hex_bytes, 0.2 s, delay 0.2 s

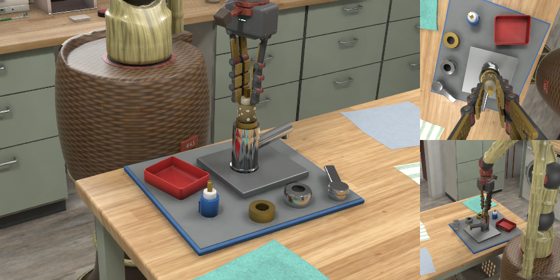R 83 480 1159, 0 100 -1, -76 1 65, 21. Camera 674, 1 45 89, 100 -2 0

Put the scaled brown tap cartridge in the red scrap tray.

91989B7F87EA7FB8E9E84
